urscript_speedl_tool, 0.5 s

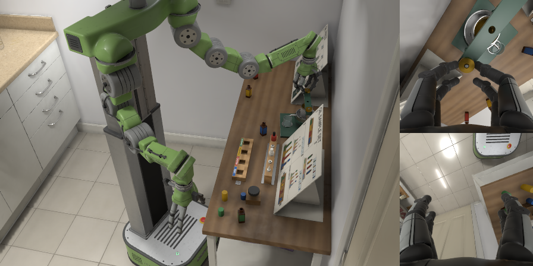R -114 1179 916, 0 100 0, 55 0 83, 126, tips 18 -74 147, 18 74 147, -18 74 147, -18 -74 147. L 442 1175 1646, 0 100 0, -89 0 -45, 26, tips 18 21 147, 18 -21 147, -18 -21 146, -18 22 146. Base. Camera 1350, -4 66 75, 100 6 0

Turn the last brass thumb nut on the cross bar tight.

speedl(in_tool([0.000, 0.001, 0.000, 0.00, 0.00, 0.00]), a=5) # right
rq_move(0) # right
set_thumb([0.000, 0.000, 0.000]) # right
set_index([0.000, 0.000, 0.000]) # right
set_middle([0.000, 0.000, 0.000]) # right
set_ring([0.000, 0.000, 0.000]) # right
speedl(in_tool([0.008, -0.022, -0.001, 0.01, 0.00, 1.35]), a=5) # left
rq_move(238) # left
set_thumb([0.000, -0.024, -0.010]) # left
set_index([0.000, 0.034, -0.014]) # left
set_middle([0.000, 0.032, -0.012]) # left
set_ring([0.000, -0.032, -0.012]) # left
set_base([0.000, 0.000, 0.000])
